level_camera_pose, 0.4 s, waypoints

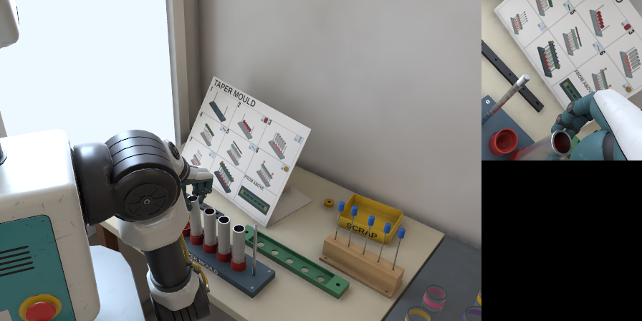R -107 803 990, 8 100 -3, 49 -1 87, 21, tips 15 30 124, 24 67 126, 6 65 124, -10 43 56, -22 42 51. Base. Camera 1729, 1 56 83, 100 -1 0
R473701497508600497549499587021t500500500i500500500m500500500r500500500l500500500 B500500500

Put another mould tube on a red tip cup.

R475703496503600501550498587006t503525491i497483495m500491496
